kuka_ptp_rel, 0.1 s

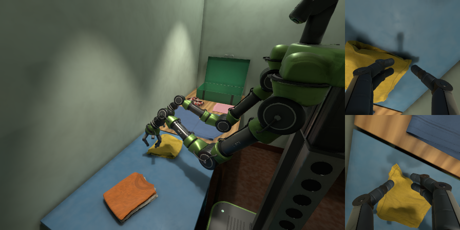R joints 0 25 88 20 -74 150, 685 -189 101, 8 0 -100, -87 -50 -7, 34, tips 0 -26 145, 12 25 146, -12 25 146. L joints -20 28 84 -31 -80 -134, 668 67 101, 7 1 -100, 88 47 7, 35, tips 0 27 145, 12 -25 146, -12 -25 147. Torso joints 579. Base. Camera 210 761 742, 37 -81 -46, -90 -43 2

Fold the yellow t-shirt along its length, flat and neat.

R: PTP_REL {A1 0.10, A2 0.16, A3 -0.31, A4 0.27, A5 -0.01, A6 -0.31}
R: GRIP(34.4)
L: PTP_REL {A1 0.10, A2 0.07, A3 -0.10, A4 0.10, A5 -0.03, A6 0.15}
L: GRIP(34.8)
